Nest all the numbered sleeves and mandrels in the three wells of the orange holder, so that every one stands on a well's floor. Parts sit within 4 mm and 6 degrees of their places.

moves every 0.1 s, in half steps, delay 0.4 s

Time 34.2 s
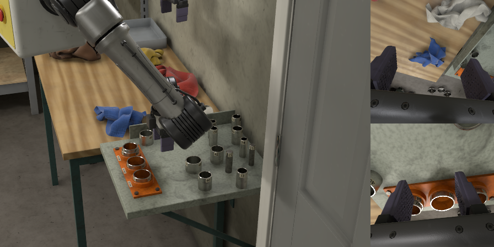C530 R491745644500600500534500406061e504679566 L490684755500600500553500415094e410645768

R523508492
R508502498
hold
hold
R499516502
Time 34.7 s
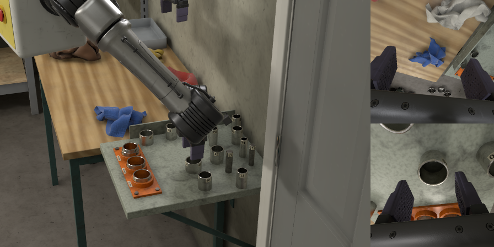C530 R508748638500600500534500406061e509673562 L490684755500600500553500415094e410645768

R499532502
R497538501
R498536499
R500522500
hold
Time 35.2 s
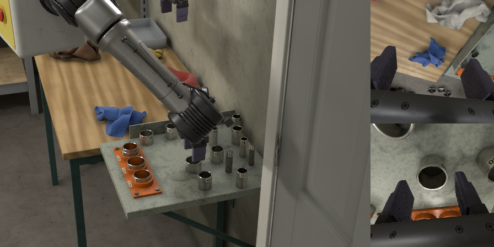C530 R509750639500600500534500406061e508673562 L491684755500600500553500415094e410645768

hold
R501500498500500500476
hold
hold
hold
hold
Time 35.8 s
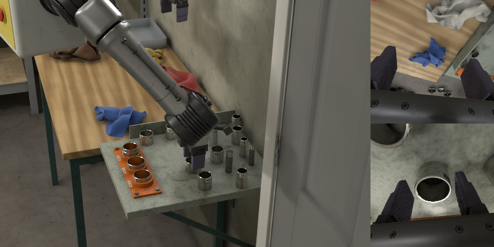C530 R508756639500600500534500406061e506676564 L491684755500600500553500415094e410645768

hold
hold
hold
R500488500
R500476500
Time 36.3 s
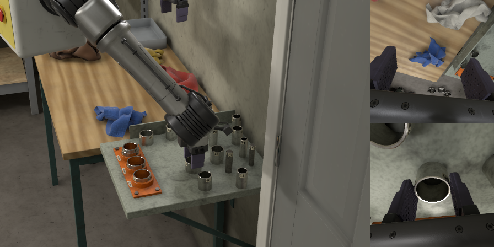C530 R509756638500600500534500406048e506676564 L490684755500600500553500415094e410645768

R502466501
R500464500
R500476500
hold
hold
hold
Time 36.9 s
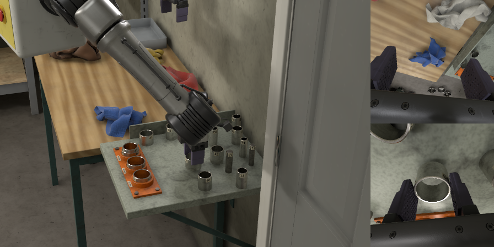C530 R508752638500600500534500406048e507675563 L490684755500600500553500415094e410645768

R482490499
R459480499
R428476497e492504491
R405478496e485512494
R392482495e477522496
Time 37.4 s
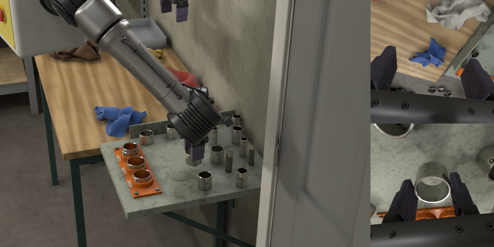C530 R508748638500600500534500406048e508674562 L490684755500600500553500415094e410645768

R389488496e469530501
R389492496e466534506
R398498496e464534509
R423510497
R453520498
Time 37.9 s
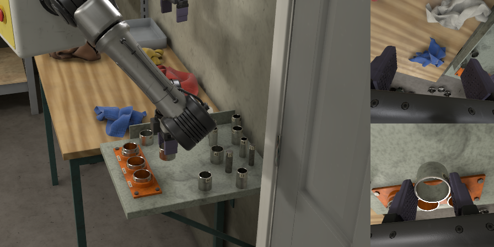C530 R486743637500600500534500406048e505676560 L490684755500600500553500415094e410645768

R479516500
hold
hold
hold
R500506500
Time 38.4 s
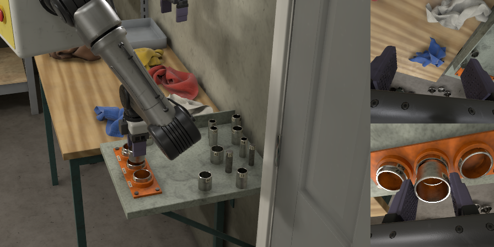C530 R465745636500600500534500406048e496685562 L490684755500600500553500415094e410645768

R500512500
R500520500
R500526500
R500532500
R500530500
R500518500
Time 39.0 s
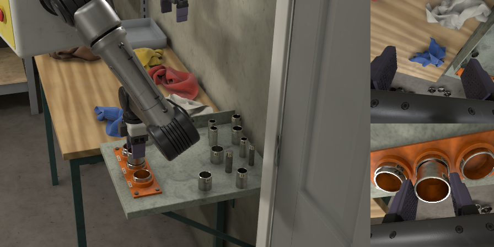C530 R465747636500600500534500406048e495685562 L490684755500600500553500415094e410645768

R500506500
hold
hold
R501500498500500500510
R501500498500500500509
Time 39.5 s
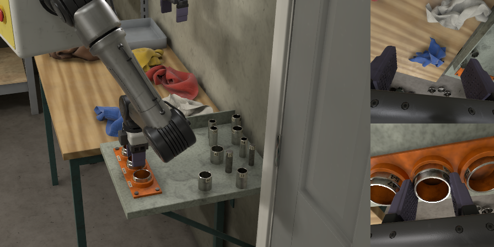C530 R465754636500600500534500406048e493687562 L490684755500600500553500415094e410645768

hold
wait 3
R501492503500498500500
R501474510500494500500
R504468521500486500500
R506474538500474500500e524494539
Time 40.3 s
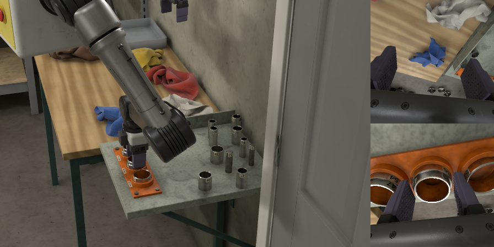C530 R465754636500600500534500406057e493687562 L490684755500600500553500415094e410645768

R504484544500468500500e525494549
R506490545500464500500
R504496537500464500500
R505496535500464500500
R505496535500464500500
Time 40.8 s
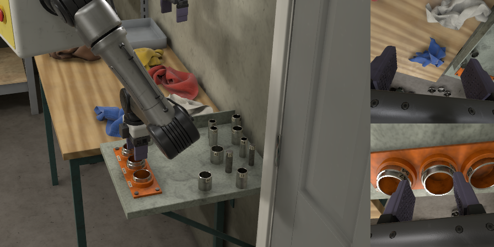C530 R466749640500600500544500410057e496686566 L490684755500600500553500415094e410645768

R505498535500462500500
R503498534500462500500
R504498533500464500500
R504498533500464500500e518486541
R504498533500464500500
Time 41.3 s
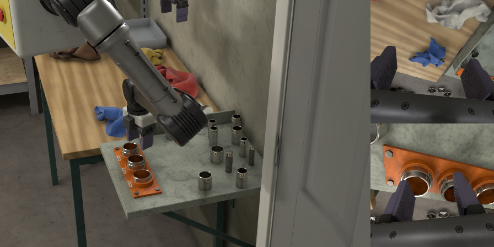C530 R467747651500600500571500430057e501684578 L490684755500600500553500415094e410645768

R505498535500464500500
R505498535502464501500
R505498535502464501500
R505498535500464500500
R505500540500464500500
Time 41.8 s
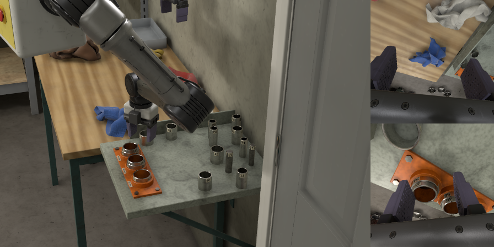C530 R469746661500600500592500461057e505681591 L491684755500600500553500415094e410645768

R505502542501464498500
R505504540501470498500
R504506533500478500500
R502506520500486500500
R502504508
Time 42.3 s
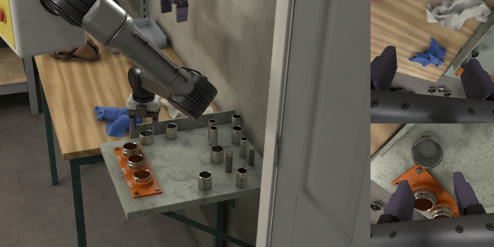C530 R470746670500600500600500491057e507678600 L490684755500600500553500415094e410645768

hold
hold
hold
R498516499
R498532499e492506507
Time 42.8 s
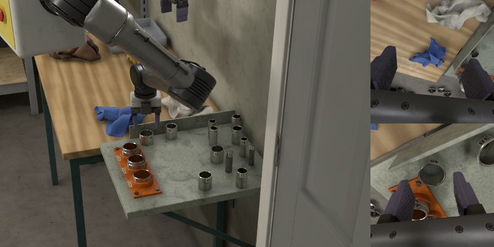C530 R471747677500600500600500509057e506677607 L490684755500600500553500415094e410645768

R498538499
R502534501
R500522500
hold
R500500500
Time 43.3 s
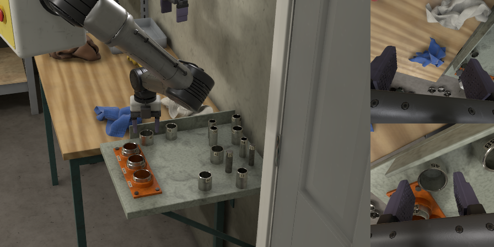C530 R470753677500600500600500509057e504678608 L490684755500600500553500415094e410645768

R500500500500500500476
R500500500
R500500500
hold
hold
hold
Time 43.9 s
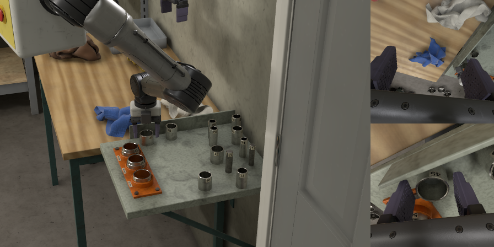C530 R470756677500600500600500509057e503679608 L490684755500600500553500415094e410645768

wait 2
R500488500
R500476500
R502466501
R500466500
R500476500
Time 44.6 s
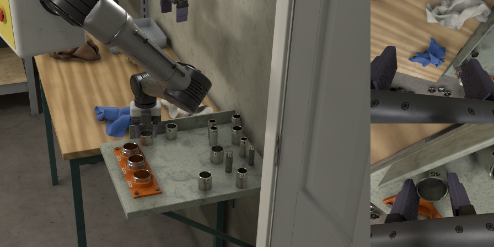C530 R470756677500600500600500509043e503679608 L490684755500600500553500415094e410645768

hold
hold
hold
R501484487500502500500
R500470468500508500500
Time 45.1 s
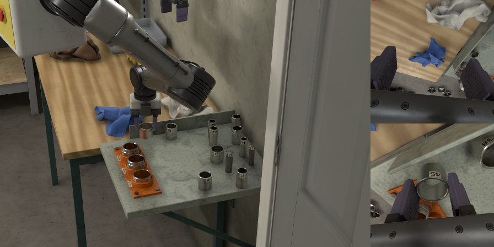C530 R470749677500600500600500509043e506677608 L490684755500600500553500415094e410645768

R502466437500518500500
R501470410499528502500
R500478401499534502500e517494408
R501484403500536500500
R500488408500536500500
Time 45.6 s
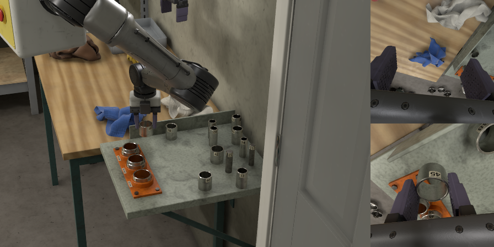C530 R471744672500600501600500504043e508676605 L490684756500600500553500415094e410645768

R499490409498536499500
R500494408498536499500
R501500406500536500500
R502508402500536500500
R500518405500532500500e483478409
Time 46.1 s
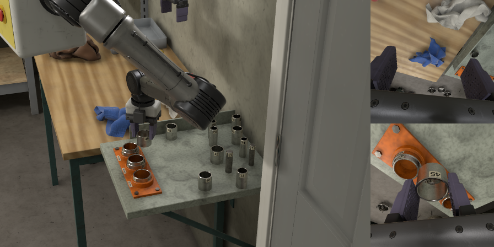C530 R471739647500600501596500473043e511675580 L490684755500600500553500415094e410645768

R500528433500520500500
R501534463499508502500
R500522488
R499508497500502500500
hold
